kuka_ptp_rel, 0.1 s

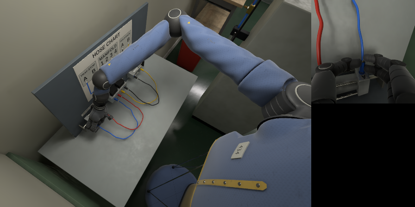R joints 84 27 -110 97 -50 -3 67, 745 13 69, 3 32 -95, -1 95 32, 4, tips 0 -16 158, 15 9 161, -15 13 160. Torso joints 883. Base. Camera 383 207 1011, 13 -49 -86, -86 -49 15

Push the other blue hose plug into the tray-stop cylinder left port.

PTP_REL {A1 -0.01, A2 -0.10, A3 0.04, A4 -0.29, A5 -0.03, A6 0.15, A7 -0.13}
GRIP(0.0)
